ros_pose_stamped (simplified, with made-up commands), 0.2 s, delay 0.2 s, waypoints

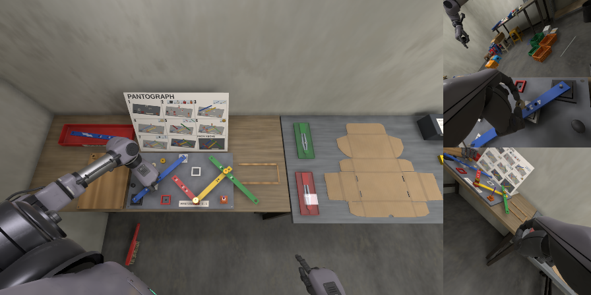R 251 -270 166, 0 0 -100, 70 71 0, 0, tips 33 78 95, 26 110 121, 5 40 64, -11 37 59, -27 36 54. L 194 392 52, 0 -1 -100, 18 98 -1, 6, tips 15 -31 108, 22 -58 110, 5 -44 63, -12 -43 56, -28 -40 50. Base. Head 35 68. Camera 207 33 939, 31 22 -93, 57 -82 0
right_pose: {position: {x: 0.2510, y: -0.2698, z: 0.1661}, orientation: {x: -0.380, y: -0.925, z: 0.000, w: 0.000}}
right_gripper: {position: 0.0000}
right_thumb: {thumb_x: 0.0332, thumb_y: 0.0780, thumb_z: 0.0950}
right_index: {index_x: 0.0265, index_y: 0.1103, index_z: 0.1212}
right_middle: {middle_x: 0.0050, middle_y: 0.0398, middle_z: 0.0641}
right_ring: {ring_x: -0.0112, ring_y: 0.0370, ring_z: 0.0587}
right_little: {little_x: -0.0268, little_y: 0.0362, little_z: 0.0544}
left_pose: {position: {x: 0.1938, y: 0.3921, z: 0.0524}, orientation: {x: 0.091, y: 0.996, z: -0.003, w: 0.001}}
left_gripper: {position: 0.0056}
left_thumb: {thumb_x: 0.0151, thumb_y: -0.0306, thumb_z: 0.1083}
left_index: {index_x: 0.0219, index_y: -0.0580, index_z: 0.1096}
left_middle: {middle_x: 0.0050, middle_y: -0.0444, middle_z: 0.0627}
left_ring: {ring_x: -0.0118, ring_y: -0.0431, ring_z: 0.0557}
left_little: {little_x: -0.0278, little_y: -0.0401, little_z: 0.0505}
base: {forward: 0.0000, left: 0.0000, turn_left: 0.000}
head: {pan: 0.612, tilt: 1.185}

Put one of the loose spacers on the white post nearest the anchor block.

right_thumb: {thumb_x: 0.0329, thumb_y: 0.0781, thumb_z: 0.0944}
right_index: {index_x: 0.0262, index_y: 0.1094, index_z: 0.1218}
right_middle: {middle_x: 0.0050, middle_y: 0.0400, middle_z: 0.0647}
right_ring: {ring_x: -0.0111, ring_y: 0.0371, ring_z: 0.0586}
right_little: {little_x: -0.0266, little_y: 0.0362, little_z: 0.0544}
left_pose: {position: {x: 0.1938, y: 0.3921, z: 0.0494}, orientation: {x: 0.091, y: 0.996, z: -0.003, w: 0.001}}
left_gripper: {position: 0.0000}
left_thumb: {thumb_x: 0.0165, thumb_y: -0.0375, thumb_z: 0.1054}
left_index: {index_x: 0.0219, index_y: -0.0517, index_z: 0.1064}
left_middle: {middle_x: 0.0050, middle_y: -0.0445, middle_z: 0.0627}
left_ring: {ring_x: -0.0116, ring_y: -0.0432, ring_z: 0.0557}
left_little: {little_x: -0.0273, little_y: -0.0394, little_z: 0.0510}
base: {forward: 0.0001, left: -0.0002, turn_left: 0.000}
